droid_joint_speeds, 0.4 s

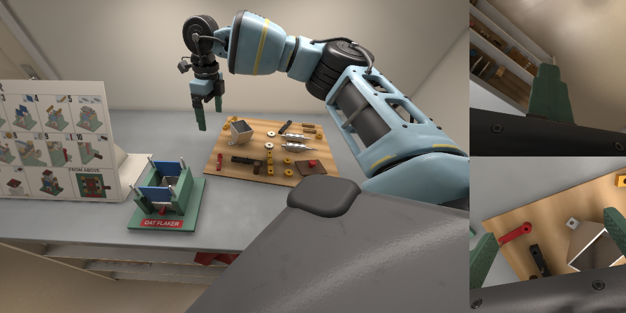R joints 136 44 -93 82 -79 99 9, 577 -298 129, 0 1 -100, 48 -87 -1, 110. L joints 164 69 -96 113 120 -115 35, 374 362 248, 0 0 -100, 26 97 0, 0. Torso joints 361. Base. Head -42 44. Camera 191 -55 386, 54 -48 -69, -67 -75 0

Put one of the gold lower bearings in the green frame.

[-0.16, -0.06, -0.04, -0.88, -0.18, -0.05, -0.60, 0.00, 0.00, 0.00, 0.00, 0.00, 0.00, 0.00, 0.00, 1.00, 0.000, 0.000, 0.000, 0.000, 0.00, 0.00]
